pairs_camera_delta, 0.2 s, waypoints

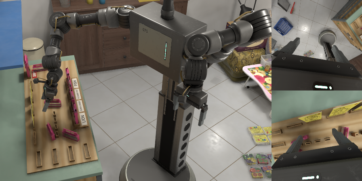R -530 75 1952, -41 77 48, -26 -61 75, 100. L 199 90 1282, -2 78 62, -70 -46 55, 110. Base. Camera 1439, 2 -78 -62

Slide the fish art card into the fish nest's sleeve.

R: position x=-21 y=+15 z=-9 rotation rx=-0.5 ry=-0.4 rz=+0.5 | L: position x=+0 y=+0 z=+0 | base forward=+0 left=+0 turn_left=+0.0
